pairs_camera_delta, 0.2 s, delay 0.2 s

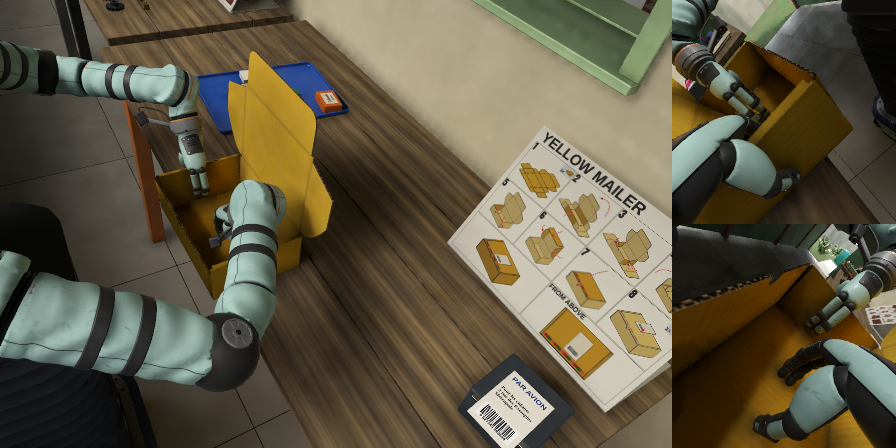R -209 36 1010, -12 70 70, -53 -64 56, 45, tips 13 10 104, 17 69 105, 3 68 105. L -298 -79 1087, -15 67 73, -53 -68 52, 15, tips 13 -35 103, 17 -62 105, 4 -62 104. Base. Camera 776, 12 -70 -70

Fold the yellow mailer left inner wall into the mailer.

R: position x=+0 y=+2 z=+2 rotation rx=-0.3 ry=+0.0 rz=-0.1 grip=+4 thumb thumb_x=+0 thumb_y=+0 thumb_z=+0 index index_x=+1 index_y=+0 index_z=+0 middle middle_x=-1 middle_y=+7 middle_z=+1 | L: position x=+1 y=+0 z=+0 rotation rx=+0.1 ry=+0.0 rz=+0.0 grip=-14 thumb thumb_x=+0 thumb_y=-4 thumb_z=-1 index index_x=+0 index_y=+0 index_z=+1 middle middle_x=+0 middle_y=+0 middle_z=+0 | base forward=+0 left=+0 turn_left=+0.0
